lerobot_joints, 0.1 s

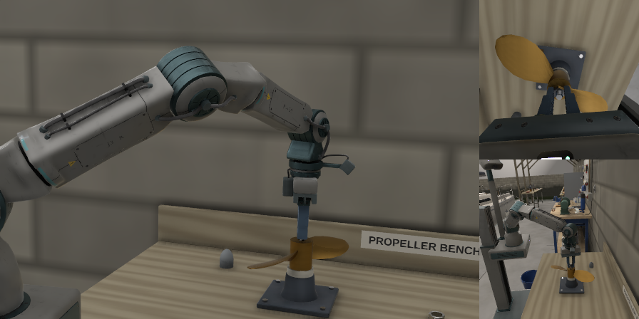R joints 68 57 42 66 -36 70 -123, 494 -481 972, 0 0 -100, -100 -8 0, 18. Torso joints 552. Camera -788 -529 1337, 98 14 -17, 15 -99 3
{"j1.pos": 68.5, "j2.pos": 56.9, "j3.pos": 41.8, "j4.pos": 65.5, "j5.pos": -36.3, "j6.pos": 70.2, "j7.pos": -122.7, "grip.pos": 16, "t1.pos": 552.1}

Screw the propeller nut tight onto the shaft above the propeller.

{"j1.pos": 66.5, "j2.pos": 55.5, "j3.pos": 37.3, "j4.pos": 65.7, "j5.pos": -32.2, "j6.pos": 68.7, "j7.pos": -97.2, "grip.pos": 0, "t1.pos": 551.1}
